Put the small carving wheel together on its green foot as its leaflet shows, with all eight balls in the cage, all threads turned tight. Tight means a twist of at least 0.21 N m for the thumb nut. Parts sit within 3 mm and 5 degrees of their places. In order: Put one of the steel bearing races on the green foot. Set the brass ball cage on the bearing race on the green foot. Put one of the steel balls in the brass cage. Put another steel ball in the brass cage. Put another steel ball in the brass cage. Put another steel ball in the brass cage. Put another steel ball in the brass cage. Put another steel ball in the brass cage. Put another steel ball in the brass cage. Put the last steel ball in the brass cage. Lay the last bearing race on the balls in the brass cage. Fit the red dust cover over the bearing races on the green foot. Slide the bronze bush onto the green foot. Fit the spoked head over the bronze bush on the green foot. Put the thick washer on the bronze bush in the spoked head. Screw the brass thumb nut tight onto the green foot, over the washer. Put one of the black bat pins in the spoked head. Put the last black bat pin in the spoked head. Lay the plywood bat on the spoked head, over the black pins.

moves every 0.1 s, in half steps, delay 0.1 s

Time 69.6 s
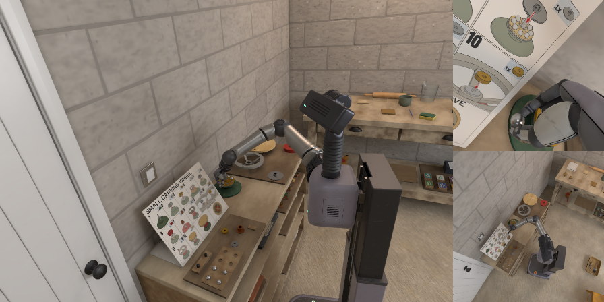C528 R469711556505599491435510575006t513525605i514552606m506537555r492535549e552641560

R493476624498520496500e501516506
R493478624499522498500
R492490622499522498500
R491510616499524498500
R493546587498524496500
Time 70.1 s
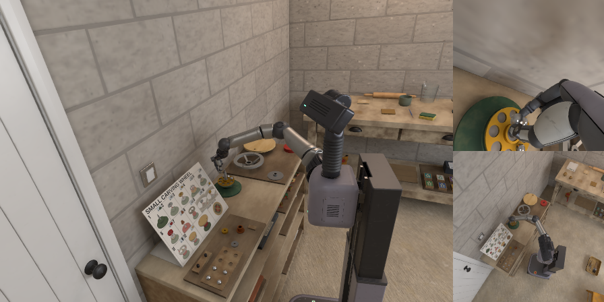C528 R466708587506599488450514585006t513525605i514552606m506537555r492535549e550646561

R497576552499524498500
R499582522499518498500
R501568506
R502540499500506500500
hold
